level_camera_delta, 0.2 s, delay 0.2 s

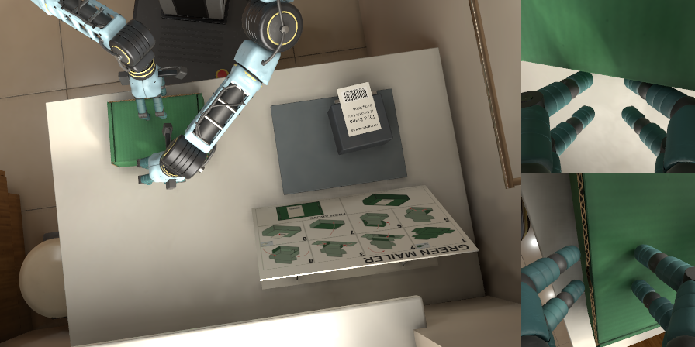R -241 1259 309, 3 95 -32, 8 -32 -94, 45, tips 18 -31 131, 19 30 131, -19 31 131, -19 -31 131. L -235 1278 149, -40 92 -4, 91 40 8, 25, tips 19 21 131, 19 -21 131, -19 -21 131, -19 21 131. Base. Camera 2134, 0 99 12, 100 0 0

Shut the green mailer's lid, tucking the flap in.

R500503500501500500502t500497500i500502501m500500500r500497500 L500499500500500500502t500502500i500499500m500499500r500501500 B500500500
